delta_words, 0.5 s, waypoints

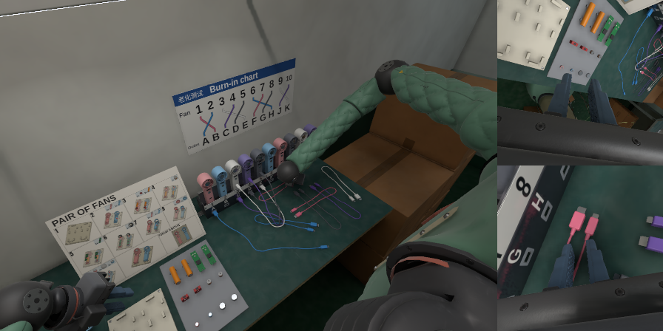R 171 826 824, 25 79 56, 92 0 -40, 18. L -324 587 218, 31 87 39, 54 -50 68, 24. Base. Camera 842, -4 66 75, 100 5 0

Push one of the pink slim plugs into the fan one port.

R left 1 down 1 near 1 tipaway 0 close 18 L left 1 down 1 near 1 tipaway 0 B500500500
